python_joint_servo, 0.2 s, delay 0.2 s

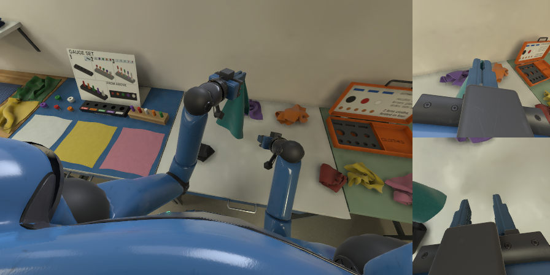R joints 0 -4 131 7 -85 2, 515 -192 937, 66 12 -74, 4 -99 -12, 39. L joints -23 22 134 7 -78 2, 574 -25 1211, 84 -49 -21, -49 -87 9, 5. Torso joints 643. Base. Head 10 58. Camera 98 12 1554, 52 9 -85, 17 -98 0
right.servo_j([0.007, -0.069, 2.283, 0.121, -1.492, 0.029])
right.gripper.move(0.039)
left.servo_j([-0.404, 0.381, 2.340, 0.126, -1.368, 0.039])
left.gripper.move(0.005)
torso.move(0.643)
base.move(0.000, 0.000, 0.000)
head.move(0.174, 1.013)

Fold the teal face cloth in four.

left.servo_j([-0.408, 0.381, 2.342, 0.124, -1.368, 0.040])
left.gripper.move(0.007)
head.move(0.176, 1.013)
